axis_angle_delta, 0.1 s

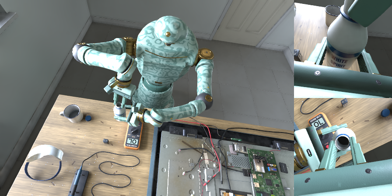R 569 -197 247, 32 -11 -94, -27 -96 2, 27. L 573 -204 158, -15 -91 -38, -99 17 -1, 57. Camera 894 -74 878, -51 0 -86, -13 99 8

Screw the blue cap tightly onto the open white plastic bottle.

right position: 0.0 0.0 0.0; gripper: 4.6
left position: 0.0 0.0 0.0; rotation: 0.09 0.97 -0.22 0.1; gripper: 4.8
